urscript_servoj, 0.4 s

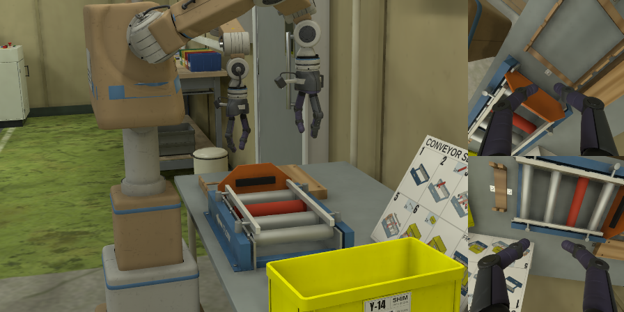R joints 123 37 -124 107 -69 20 62, 386 -296 295, 0 0 -100, -8 100 0, 50, tips 0 -34 146, 0 33 146. L joints 95 1 -109 103 -69 2 51, 302 61 181, -3 -2 -100, 77 64 -4, 24, tips 0 21 146, 0 -20 147. Torso joints 621. Base. Camera -179 -1708 613, 25 94 -24, 96 -26 -3
servoj([2.1385, 0.6377, -2.1689, 1.8712, -1.2074, 0.3523, 1.0789]) # right
rq_move(154) # right
set_thumb([0.000, -0.034, 0.146]) # right
set_index([0.000, 0.033, 0.146]) # right
servoj([1.6666, 0.0177, -1.8952, 1.8001, -1.2097, 0.0399, 0.8939]) # left
rq_move(207) # left
set_thumb([0.000, 0.021, 0.146]) # left
set_index([0.000, -0.020, 0.147]) # left
set_torso([0.621])
set_base([0.000, 0.000, 0.0000])

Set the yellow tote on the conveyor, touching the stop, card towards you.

servoj([2.1420, 0.7112, -2.2064, 1.8976, -1.2220, 0.3034, 1.0200]) # right
rq_move(197) # right
set_thumb([0.000, -0.022, 0.146]) # right
set_index([0.000, 0.021, 0.146]) # right
servoj([1.6886, 0.1143, -1.8931, 1.8753, -1.2170, 0.0400, 0.8690]) # left
rq_move(206) # left
set_base([0.000, 0.000, -0.0004])
